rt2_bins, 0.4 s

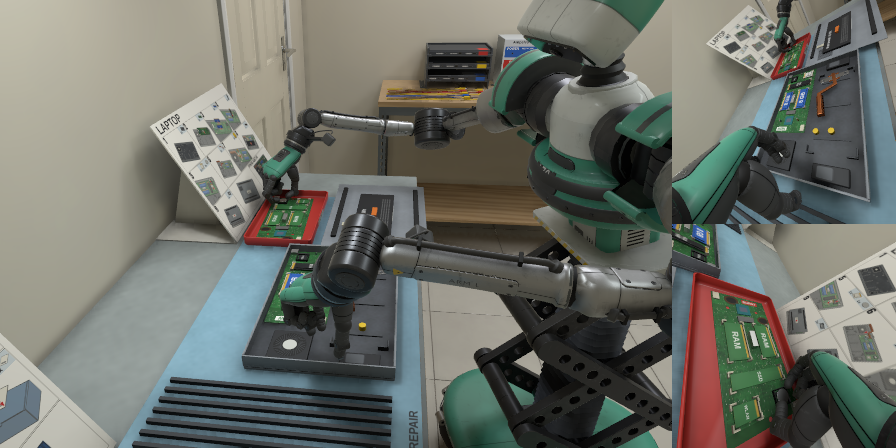R 633 -344 814, 2 0 -100, 83 56 2, 8, tips 18 30 106, 18 64 107, 6 43 74, -10 40 66, -21 39 60. L 572 254 880, -2 0 -100, -44 90 1, 46, tips 15 -16 125, 24 -77 125, 6 -78 125, -10 -40 66, -22 -39 60. Base. Camera 606 769 1330, -9 -88 -47, -99 11 -2

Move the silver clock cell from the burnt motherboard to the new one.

0 128 128 127 128 128 128 240 128 131 128 129 125 128 128 128 128 128 128 128 128 128 128 128 128 128 128 128 128 132 128 128 128 128 128 128 128 128 128 128 128 128 128 128 128 128 128 128
